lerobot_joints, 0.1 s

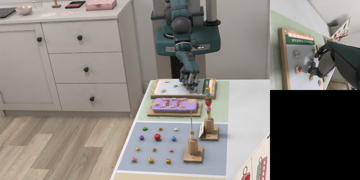R joints -5 17 122 1 -31, 579 41 23, 15 -29 -94, 88 48 -1, 10, tips 18 29 106, 17 65 108, 6 43 74. Torso joints 472. Camera 1908 85 733, -87 -16 -46, -11 99 -12
{"j1.pos": -4.9, "j2.pos": 17.1, "j3.pos": 121.8, "j4.pos": 0.8, "j5.pos": -30.5, "grip.pos": 11, "thumb_x.pos": 17.8, "thumb_y.pos": 28.8, "thumb_z.pos": 106.2, "index_x.pos": 17.4, "index_y.pos": 64.9, "index_z.pos": 108.3, "middle_x.pos": 6.5, "middle_y.pos": 43.3, "middle_z.pos": 73.8, "t1.pos": 471.9}

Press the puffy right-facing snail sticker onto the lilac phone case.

{"j1.pos": -4.1, "j2.pos": 17.0, "j3.pos": 122.3, "j4.pos": -0.3, "j5.pos": -21.4, "grip.pos": 11, "thumb_x.pos": 17.8, "thumb_y.pos": 29.0, "thumb_z.pos": 107.0, "index_x.pos": 17.2, "index_y.pos": 64.8, "index_z.pos": 108.1, "middle_x.pos": 6.5, "middle_y.pos": 43.4, "middle_z.pos": 74.0, "t1.pos": 471.9}
